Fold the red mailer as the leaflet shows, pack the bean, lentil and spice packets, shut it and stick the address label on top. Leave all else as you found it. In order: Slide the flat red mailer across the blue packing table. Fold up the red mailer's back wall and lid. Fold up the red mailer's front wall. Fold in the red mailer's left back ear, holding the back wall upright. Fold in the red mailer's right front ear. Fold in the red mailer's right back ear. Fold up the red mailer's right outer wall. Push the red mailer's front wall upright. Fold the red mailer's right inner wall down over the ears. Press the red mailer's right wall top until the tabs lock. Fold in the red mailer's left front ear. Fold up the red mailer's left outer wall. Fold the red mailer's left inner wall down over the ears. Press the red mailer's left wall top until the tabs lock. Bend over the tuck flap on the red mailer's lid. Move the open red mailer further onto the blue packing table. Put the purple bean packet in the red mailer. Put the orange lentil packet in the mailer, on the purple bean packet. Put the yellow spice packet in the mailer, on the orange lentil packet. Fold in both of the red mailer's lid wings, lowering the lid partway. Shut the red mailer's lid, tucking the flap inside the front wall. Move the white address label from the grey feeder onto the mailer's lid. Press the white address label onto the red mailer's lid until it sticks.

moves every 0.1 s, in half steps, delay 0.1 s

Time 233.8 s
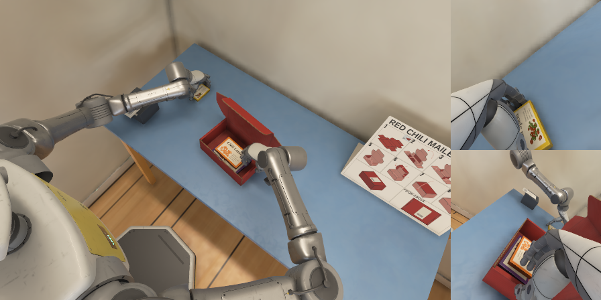C563 R534728349500600500429500570032t515526634i524575635m506575635r488575632e553663248 L480753457501600500435501424096t510505634i525397636m506388635r489394631e390701389

Lt501495500i500504500r500505500
Lt500501500i500500501r499505500
Lm500507501r499505500
Lr500501500
Li500499500m500507501r500499500
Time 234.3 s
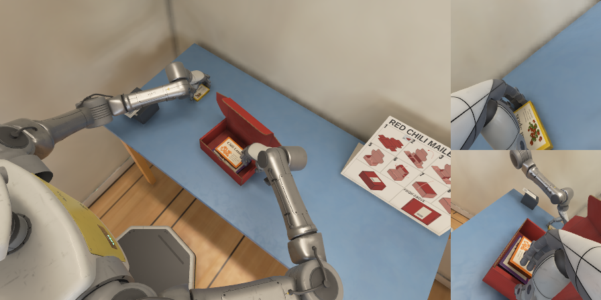C563 R534728349500600500429500570032t515526634i524575635m506575635r488575632e553663248 L480754457501600500435501424093t510504633i525398636m506392635r488400631e390701389

hold
Lm500506500
hold
Lm500506500
Li500499500m500506501
hold
Lm500506501
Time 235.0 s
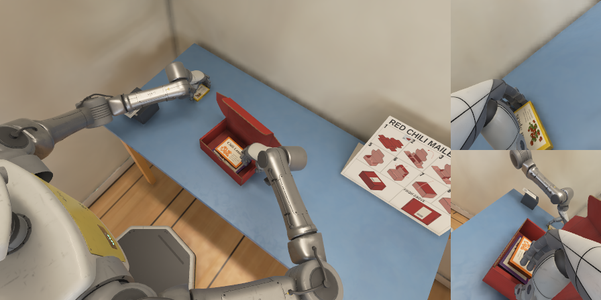C563 R534728349500600500429500570032t515526634i524575635m506575635r488575632e553663248 L480753457501600501435501424090t510504633i525397636m506399635r488399631e390701389

hold
Lt500494501i500501500m500501500r500501500
Lt500487502i500505501m500502500r500502500
Lt501481502i500508501m500504500r500503500
Lt500481501i499508501m500507500r500504500
Lt500483501
Lt500483501
Lt500484500
Lt499484500r500504501
Lt499484500
Lt499484501
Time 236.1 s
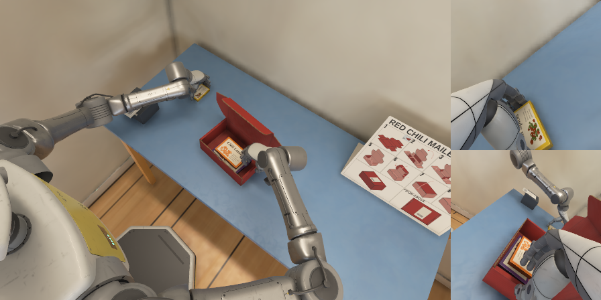C563 R534728349500600500429500570032t515526634i524575635m506575635r488575632e553663248 L480753457501600500435501424085t510500634i525399636m506399635r488399631e390701389

Lt499483501i500507501r500503500
Lt499483501
L496498497t499484501
L496482497t499484501
L498460498t499484500
L500434500t498483500r501504500
L498420498t498483500
L498414498t498483501
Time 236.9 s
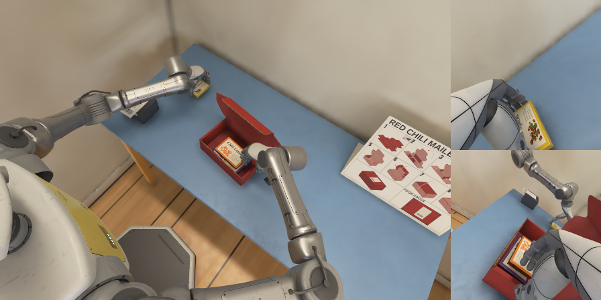C563 R534728349500600500429500570032t515526634i524575635m506575635r488575632e554663248 L480742457500600500436500424085t510500634i525399636m506399635r489399631e388698391

L495418495t498483501
L478444477t498483501
L458470458t498483501
L447482448500502500500t498483501e442512496
L446482446t498483500
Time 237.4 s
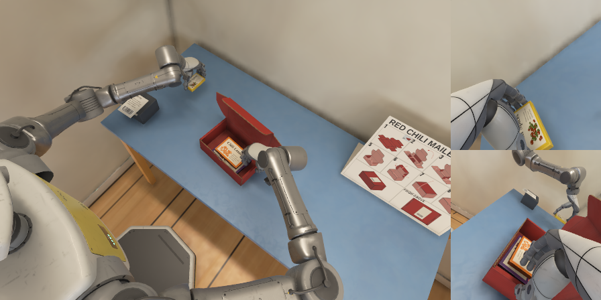C563 R534728349500600500429500570032t515526634i524575635m506575635r488575632e554663248 L473728450501600501435501424085t510500634i525399636m506399635r489400631e377697393

L448484446498502502500t498483500
L453486443498502502500t498483500
L479490424t498483501r500504500
L506496403498502502500t498483501
L521500392498504502500t498483501
